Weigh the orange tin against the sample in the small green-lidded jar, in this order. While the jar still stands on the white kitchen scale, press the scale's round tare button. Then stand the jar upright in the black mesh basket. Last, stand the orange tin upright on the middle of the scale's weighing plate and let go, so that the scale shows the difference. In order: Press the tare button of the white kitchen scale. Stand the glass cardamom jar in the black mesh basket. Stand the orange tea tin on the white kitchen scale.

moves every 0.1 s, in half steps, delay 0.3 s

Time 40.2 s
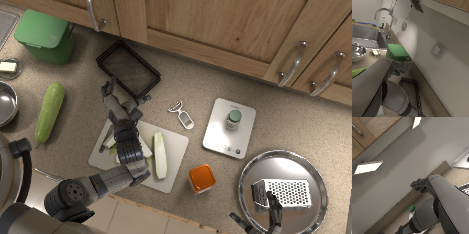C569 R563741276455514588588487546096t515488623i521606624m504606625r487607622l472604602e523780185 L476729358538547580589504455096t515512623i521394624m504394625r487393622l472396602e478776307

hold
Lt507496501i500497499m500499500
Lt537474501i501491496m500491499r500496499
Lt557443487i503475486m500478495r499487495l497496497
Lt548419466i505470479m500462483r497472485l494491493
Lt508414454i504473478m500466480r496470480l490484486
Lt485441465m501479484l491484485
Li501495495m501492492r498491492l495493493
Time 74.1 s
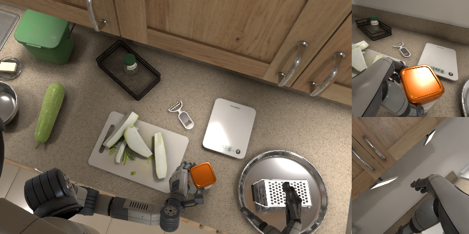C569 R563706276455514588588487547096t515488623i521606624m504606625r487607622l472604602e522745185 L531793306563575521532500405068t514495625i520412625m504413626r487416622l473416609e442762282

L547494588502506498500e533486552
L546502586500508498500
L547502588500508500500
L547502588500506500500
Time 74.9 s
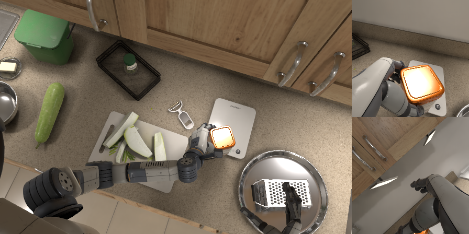C569 R563706276455514588588487546096t515488623i521606624m504606625r487607622l472604602e523745185 L548785339564575514521500402068t515496625i520412625m504413626r488416622l473416609e455756301

L533500563500504498500
L523500542
L511500522502502500500t501472497i500518499m500510498r500504499
L504500509
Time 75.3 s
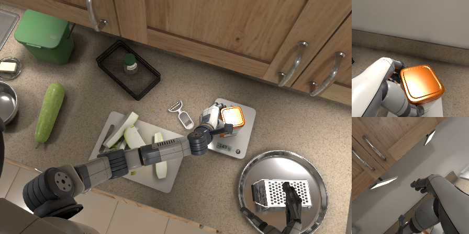C569 R563706276455514588588487546096t515488623i521606624m504606625r487607622l472604602e523745185 L558786357565575511516500401068t515496625i520412625m504413626r488416622l473416609e465749307

L500500502
hold
hold
hold
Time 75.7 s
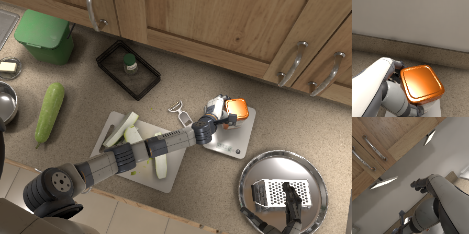C569 R563706276455514588588487547096t515488623i521606624m504606625r487607622l472604602e523745185 L561786364565575510515500401068t515496625i521412625m504413625r487417621l473416609e470745310

L502502500
L506516501
L512530500
L508536498
L502530500
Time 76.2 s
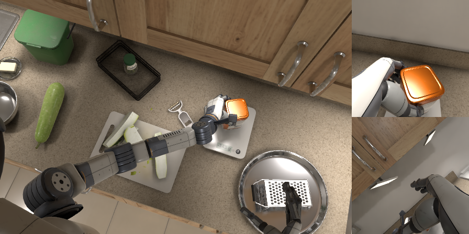C569 R563706276455514588588487547096t515488623i521606624m504606625r487607622l472604602e523745185 L562786364565575510515500401068t515496624i521413625m504414625r487417621l473416609e470745310

L500524500
L500516500
L500508500
hold
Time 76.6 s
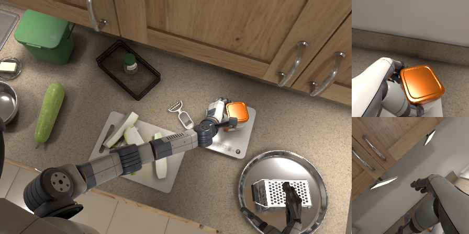C569 R563706276455514588588487547096t515488623i521606624m504606625r487607622l472604602e523745185 L563794364565575510515500401068t514496624i521413625m504414625r487417621l473416609e474743308

hold
Lt500479499i500513500m501507499r500503500
Lt500493500i500504500m500502500r500501500
Lt500501500i500499500m500499500r500499500l500499500
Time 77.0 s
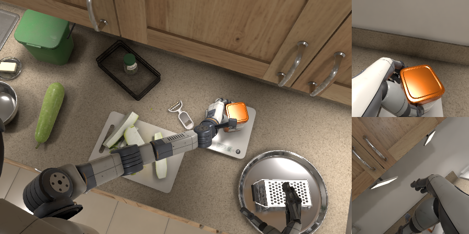C569 R562706276455514588588487547096t515488623i521606624m504606625r487607622l472604602e523745185 L563795364566575510515501401068t515496624i521413625m504414625r487417621l473416609e475743308

Lt500503500i500497500m500497500r500497500l500497500
Lt500504500i500495500m500495500r500495500l500494500
Lt500513499i500487500m500484500r500481500l500483494
Lt500511499i500491500m500486500r500483500
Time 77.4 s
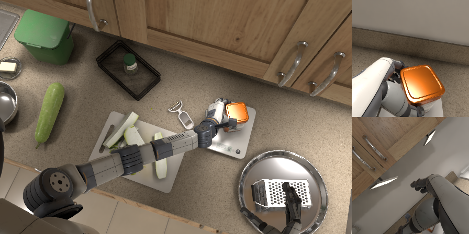C569 R563706276455514588588487547096t515488623i521606624m504606625r487607622l472604602e523745185 L563795364566575510515501401072t515498624i521411625m504412625r487416621l473416609e475743308

Lt500506500i500494500r500488500l500492496
Li500497500m500498500l499495497
hold
L498500500
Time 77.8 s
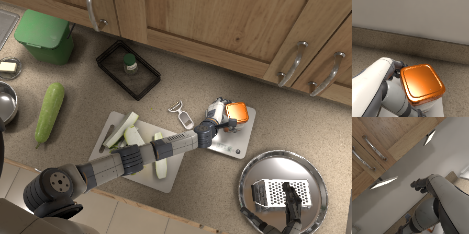C569 R563706276455514588588487547096t515488623i521606624m504606625r487607622l472604602e523745185 L563796364566575510515500401096t515510623i521399625m504397625r487398622l473402605e475743308

L489490498
L479478498
L469466498
L462458494e450530496
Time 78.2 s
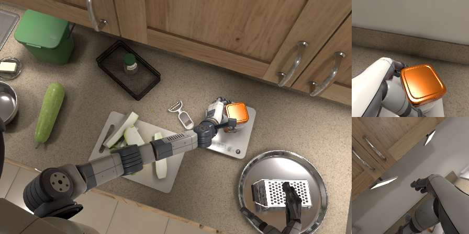C569 R563706276455514588588487547096t515488623i521606624m504606625r487607622l472604602e523745185 L563795364566575510515500401096t515510623i521398625m504396625r487396622l473401605e475743308

L458446492e455532479
L454436493e459528478
L449428488e456524487
R500500500 L447426478e460522486
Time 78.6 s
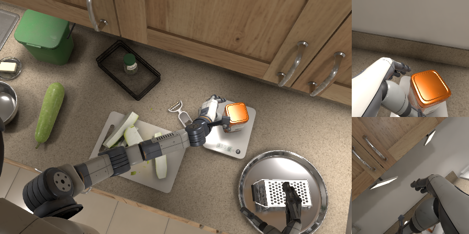C569 R563706276455514588588487547096t515488623i521606624m504606625r487607622l472604602e523745185 L555787363565575510515500401096t515510624i521398626m504396625r487396622l473401605e465749308

L452434473e471518479
L460446474e481514475
L474466481498500500500e490508484
L485482489e496504491
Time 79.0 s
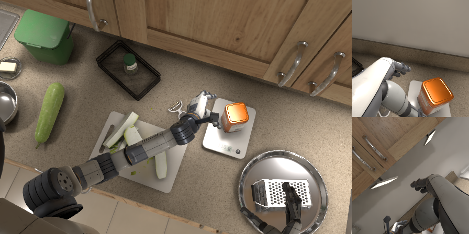C569 R563706276455514588587487547096t515488623i521606624m504606625r487607622l472604602e523745185 L544771359566575510515501401096t515510624i521399626m504396625r487396622l473401605e456754304

L495494495
hold
hold
hold
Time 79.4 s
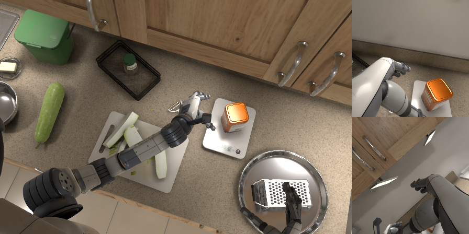C569 R563706276455514588588487547096t515488623i521606624m504606625r487607622l472604602e522745185 L539765355565575510515500401096t515510624i521399626m504396625r487396622l473401605e453756300

hold
L502498500
hold
hold
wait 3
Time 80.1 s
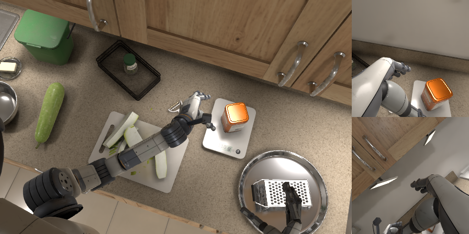C569 R563706276455514588588487547096t515488623i521606624m504606625r487607622l472604602e522745185 L539764355565575509515500401096t515510624i521399626m504396625r487396622l473401605e453756300

hold
hold
hold
hold
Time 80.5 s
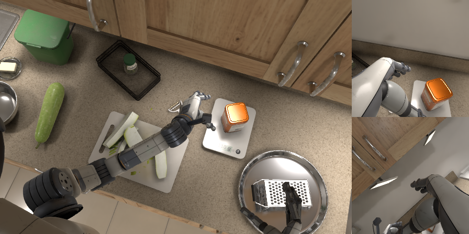C569 R563706276455514588588487547096t515488623i521606624m504606625r487607622l472604602e522745185 L539764355565575509514500401096t515510624i521399626m504396625r487396622l473401605e453756300

hold
hold
hold
hold
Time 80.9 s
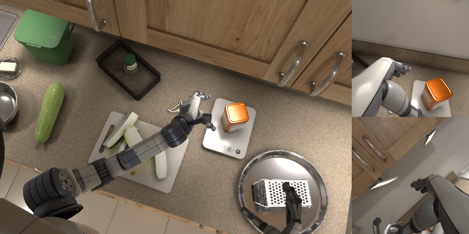C569 R563706276455514588588487547096t515488623i521606624m504606625r487607622l472604602e522745185 L539764355565575509514500401096t515510624i521399626m504396625r487396622l473401605e453756300

done
